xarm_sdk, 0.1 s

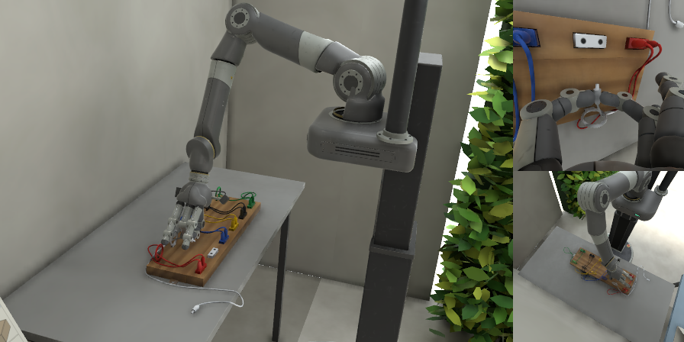R 485 180 60, -2 41 -91, 0 91 41, 6, tips 0 -17 158, 30 99 174, 0 12 160, -30 106 172. Base. Camera -93 1482 851, 26 -89 -37, -95 -30 6
arm.set_servo_cartesian([484.6, 179.6, 59.9, 155.9, -1.1, -179.5])
arm.set_gripper_position(31)
arm.move_thumb(0.0, -17.1, 157.7)
arm.move_index(30.3, 98.6, 174.4)
arm.move_middle(0.0, 11.8, 159.6)
arm.move_ring(-30.3, 106.2, 171.5)
base.move(0.0, 0.0, 0.0)

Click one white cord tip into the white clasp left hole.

arm.set_servo_cartesian([468.3, 179.7, 48.5, 161.6, -4.1, -178.3])
arm.set_gripper_position(0)
arm.move_thumb(0.0, -14.6, 156.5)
arm.move_index(30.3, 105.7, 170.4)
arm.move_middle(0.0, 8.6, 158.6)
arm.move_ring(-30.3, 114.2, 165.5)
